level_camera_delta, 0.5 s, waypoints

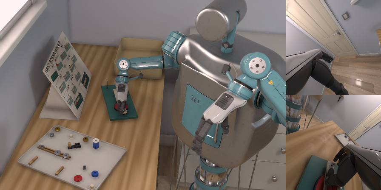R -41 1153 1597, 3 100 -3, -15 -2 -99, 16, tips 17 25 107, 17 68 108, 6 44 73. L 215 684 839, 0 100 0, 76 0 65, 96, tips 15 12 123, 21 -106 124, 4 -106 125. Base. Camera 1188, 3 55 83, 100 -5 0

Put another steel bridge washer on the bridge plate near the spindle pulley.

R447469463500510501499t500500499i500500500m500500501
